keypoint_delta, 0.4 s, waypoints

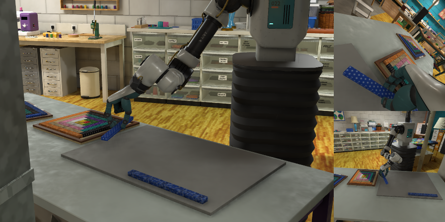R -157 415 1313, -6 100 3, -95 -6 31, 18, tips 15 30 125, 25 62 126, 6 63 125, -10 42 58, -22 41 53. Base. Camera 1316, 0 27 96, 100 0 0

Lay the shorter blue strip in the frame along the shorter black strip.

R463505555483499503517501506t501509498i498495499m500497499r500500500l500500500 B500500500
